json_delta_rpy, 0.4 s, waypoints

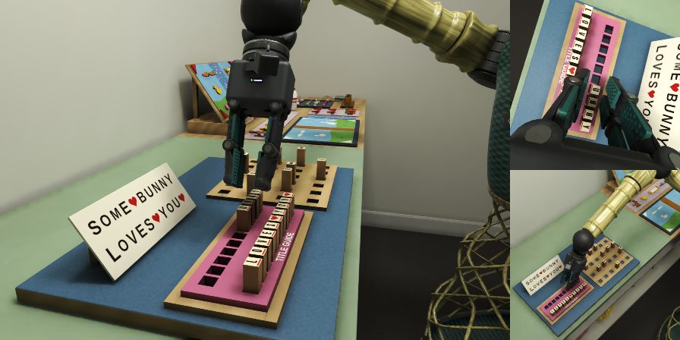R 793 223 879, 20 38 -90, 91 -42 2, 26. Camera 866 703 1036, -16 -94 -30, -99 16 1

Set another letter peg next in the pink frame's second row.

{"arm": {"position": {"x": -72.5, "y": -86.6, "z": 24.8}, "rotation": {"roll": -0.1, "pitch": 0.5, "yaw": 0.0}}}
